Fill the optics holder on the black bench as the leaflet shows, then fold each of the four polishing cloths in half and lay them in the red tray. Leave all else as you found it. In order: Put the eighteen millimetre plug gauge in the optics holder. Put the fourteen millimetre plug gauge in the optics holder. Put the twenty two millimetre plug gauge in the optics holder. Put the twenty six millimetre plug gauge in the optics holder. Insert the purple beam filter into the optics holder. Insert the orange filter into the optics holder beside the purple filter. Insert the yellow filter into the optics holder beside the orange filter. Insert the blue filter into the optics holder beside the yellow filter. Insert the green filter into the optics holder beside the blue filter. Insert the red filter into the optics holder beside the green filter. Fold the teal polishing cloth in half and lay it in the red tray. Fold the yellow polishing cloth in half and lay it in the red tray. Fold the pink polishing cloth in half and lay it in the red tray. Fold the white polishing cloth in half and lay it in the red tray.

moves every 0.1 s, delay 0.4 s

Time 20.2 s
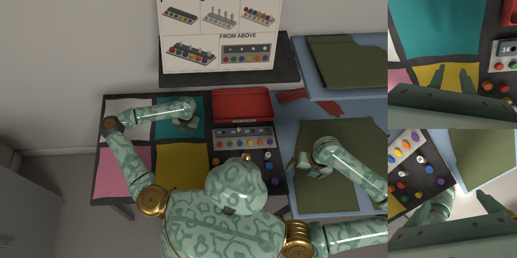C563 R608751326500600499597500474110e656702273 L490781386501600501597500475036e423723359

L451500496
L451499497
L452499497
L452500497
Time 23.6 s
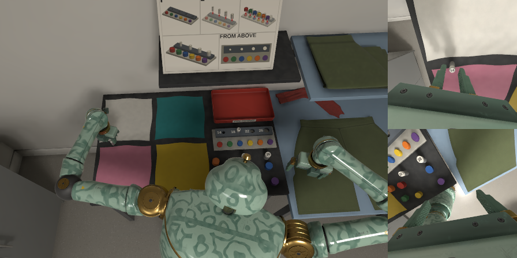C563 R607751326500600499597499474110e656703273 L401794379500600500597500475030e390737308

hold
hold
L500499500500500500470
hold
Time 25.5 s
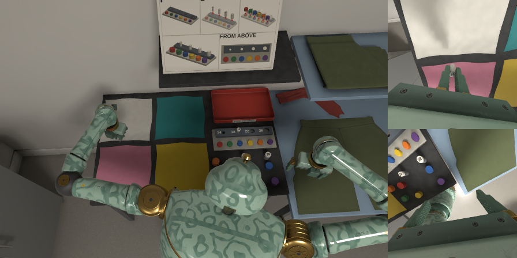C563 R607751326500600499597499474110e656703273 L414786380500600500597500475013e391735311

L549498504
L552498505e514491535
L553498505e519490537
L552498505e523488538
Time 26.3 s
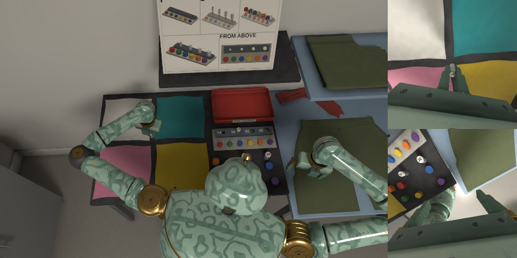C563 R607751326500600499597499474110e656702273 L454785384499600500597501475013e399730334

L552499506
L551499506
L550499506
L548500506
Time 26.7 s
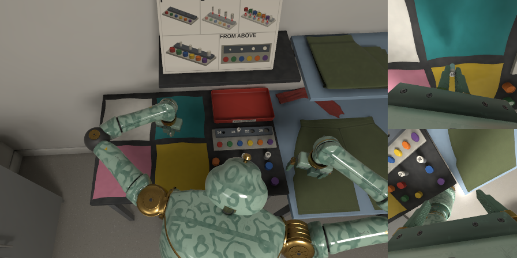C563 R607751326500600499597499474110e656702273 L476785387499600500597501475013e412726350

L547501506e542494520
L547502506
L547502507
L547502507
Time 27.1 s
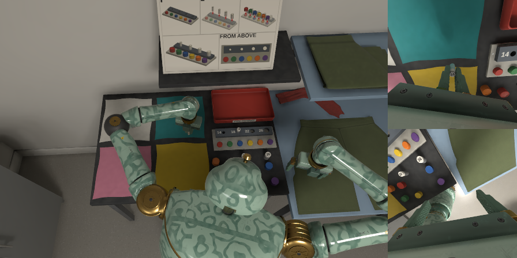C563 R608751326500600499597499474110e656702273 L498785389499600500597501475013e429724363

L547503506
L544504506
L538504506
L528503505
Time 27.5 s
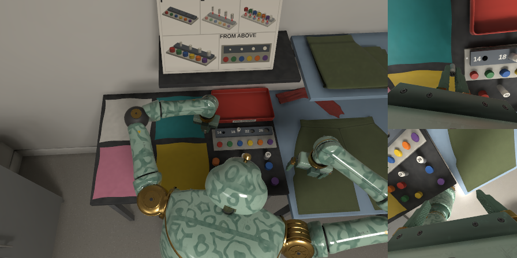C563 R608751326500600499597499474110e656703273 L518786392499600500597501475013e447722370

L517501503
L508500502
hold
hold
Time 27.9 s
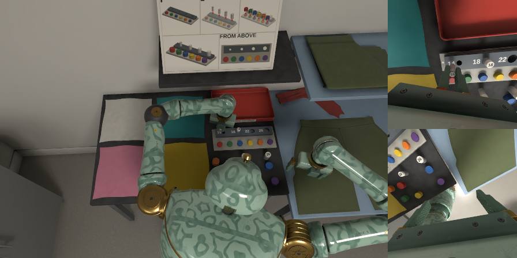C563 R608751326500600499597499474110e656703273 L535788394499600500597501475013e465723373

hold
L500499500
hold
L500501499
L499503499
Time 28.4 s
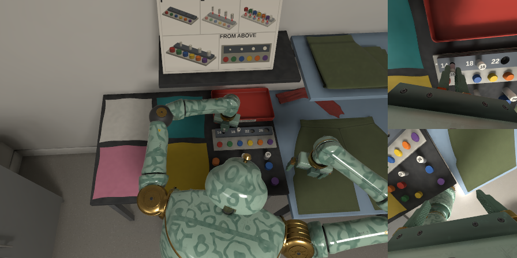C563 R608751326500600499597499474110e656703273 L538788395500600501597500475013e470724374

L499504499
L500503499
L500503499
L500503499
L500504499
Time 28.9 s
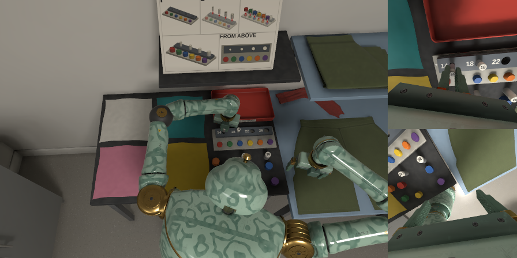C563 R608751326500600499597500474110e656703273 L538789395500600501597500475013e470725374

L500504499
L500504500
L500503500
L499503500
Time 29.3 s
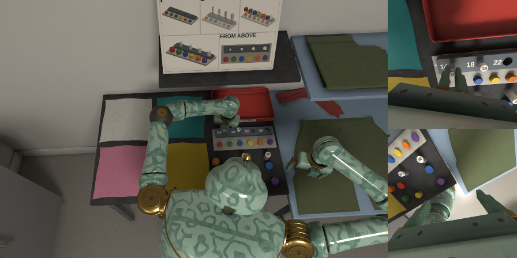C563 R608751326500600499597500474110e656703273 L538790395500600501597500475013e470725374

L499504499
L500504499
L500503500
hold
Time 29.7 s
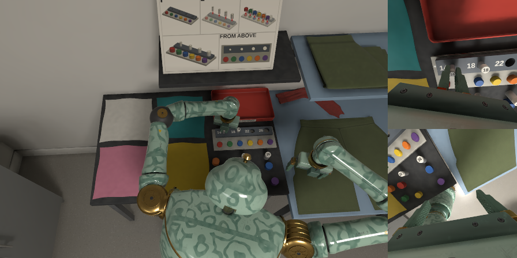C563 R608751326500600499597500474110e656703273 L538792395500600501597500475013e470727374

hold
hold
hold
hold
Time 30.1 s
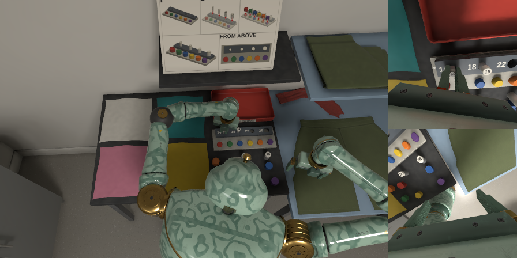C563 R608751326500600499597500474110e656703273 L538794395500600501597500475013e470728374

L499500499
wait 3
L499499500500500500516
hold
hold
L500499499
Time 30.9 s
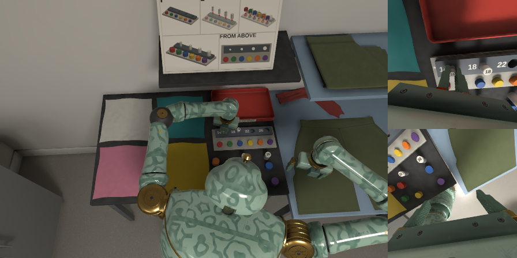C563 R608751326500600499597500474110e656703273 L538794395500600501597500475013e470728374

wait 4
R496501502500501500500 L500490500500500500503
R492503505500502500493 L500480499499501500505
R487506509500504500500e496498518 L498473499499502500500
R483508513500505500494e496500524 L495474498500505500503
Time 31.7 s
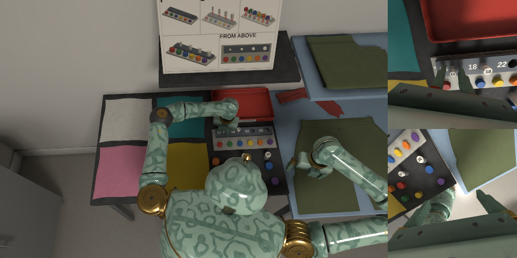C563 R608751326500600499597500474110e656703273 L538794395500600501597500475029e469728374

R480510515501505500500e493499527 L482480494500510501500
R479511515501506500494 L467489488500514501500
R478511515501506500500 L455493486500516500500
R478511515501506500495 L450495485500516500503
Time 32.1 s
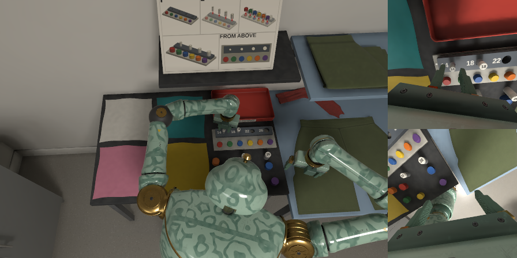C563 R605752328500600499596499472103e655702277 L538789395500600500596500474034e469724374

R479511515500506501500 L453498488499516500500
R480512515500506501494 L459500490499517500500
R480513515501506500500 L461500492499517501500
R480513514501506500495 L461500492500517501500
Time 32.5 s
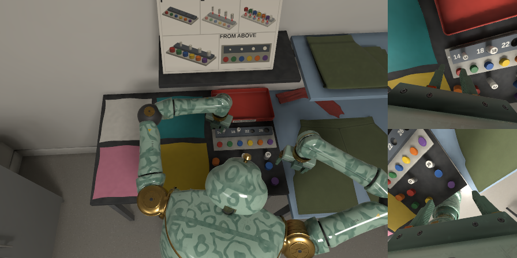C563 R597757334501600499593499464091e651700288 L529782391500600500591500459037e456721372

R480513514501506500500 L462500493500517500500
R480513514501506500494 L463500493500516500503
R481514514501506500500 L465499494499516500500
R481514514500506501495 L465499494500517501500
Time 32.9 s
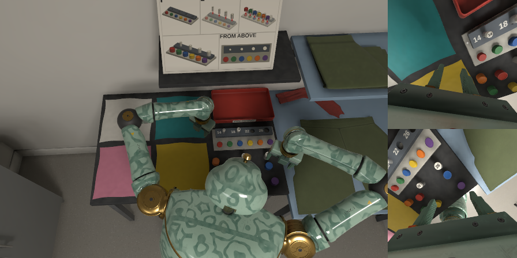C563 R587763341500600499590499455080e645699299 L508781386500600500577500436040e438723368

R481514514500506501500 L465500494500517501500
R481514513501505500494 L465500495500516501500
R481515513501505500500 L466500495500516500500
R481516513501505500494 L467499496500516500500
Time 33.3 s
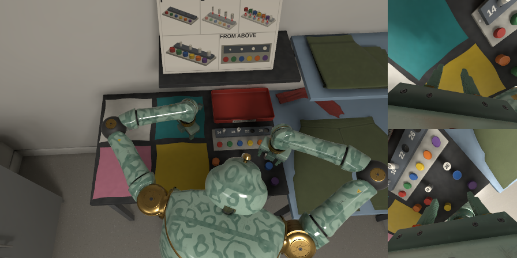C563 R579768348501600500585499448069e639698309 L493781384500600500560500420043e424726360

R482517513500505500500 L468499496500516500500
R482516512500504500496 L469500497500516501500
R483515511501504501500 L472500497500515501500
R486514510501504501500 L476499497500514500500
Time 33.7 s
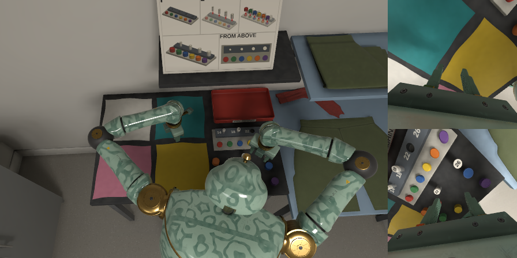C563 R571775353500600500581500441058e631700317 L478781381500600500538500408043e412729351

R490510507 L482499498500510500500
R493507504500502500500 L489499499500506500500
R497503502 L495500500
L498500500500501501500
